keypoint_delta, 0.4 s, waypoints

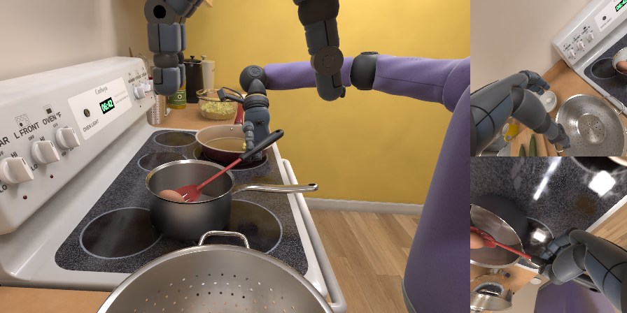R 53 243 583, -5 20 -98, 25 95 18, 7, tips 18 28 105, 26 51 106, 7 51 106. L 12 26 185, 0 100 0, 100 0 0, 83, tips 17 11 104, 26 -92 107, 7 -92 107. Camera 373, 3 41 91, 100 -7 0

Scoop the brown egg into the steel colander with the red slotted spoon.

R515523509498476500488465493t502524489i500484491m500491496 L500500500500500500500500500
